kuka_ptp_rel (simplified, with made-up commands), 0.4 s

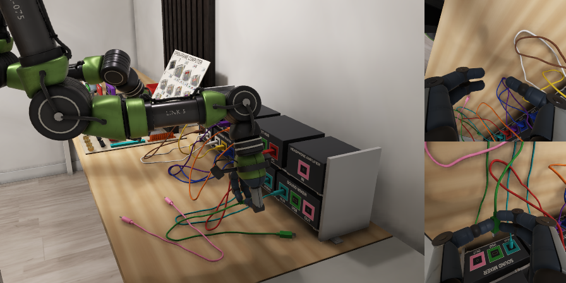R joints 11 5 88 -22 -86 -96, 511 -304 857, 11 29 -95, 4 95 30, 4, tips 0 -10 125, 12 11 130, -12 13 132. L joints -31 -16 115 -34 -77 -118, 383 110 896, 2 -3 -100, 87 49 0, 32, tips 0 25 130, 12 -24 131, -12 -24 131. Torso joints 736. Base. Camera 113 -978 1305, 39 85 -36, 91 -42 0

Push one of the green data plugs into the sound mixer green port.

R: PTP_REL {A1 1.60, A2 3.38, A3 -12.76, A4 -0.08, A5 8.89, A6 3.75}
R: GRIP(0.0)
L: PTP_REL {A1 -0.05, A2 -0.08, A3 0.09, A4 -0.03, A5 -0.01, A6 0.05}
L: GRIP(32.1)
